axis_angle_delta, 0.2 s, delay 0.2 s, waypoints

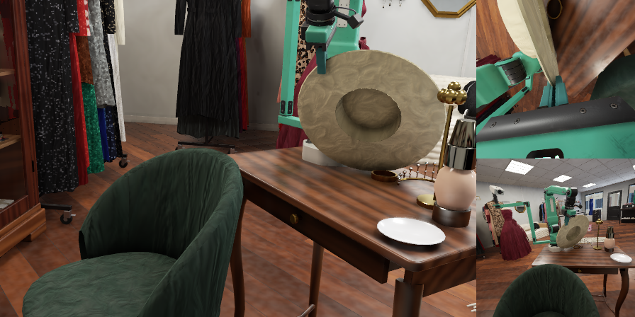R 186 104 284, -37 -21 -91, 79 45 -42, 3. Camera 1108 924 382, -61 -75 -27, -78 62 4

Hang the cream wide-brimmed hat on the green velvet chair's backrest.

position: 1.9 -0.8 -0.6; rotation: -0.25 0.33 -0.91 4.4; gripper: 0.0
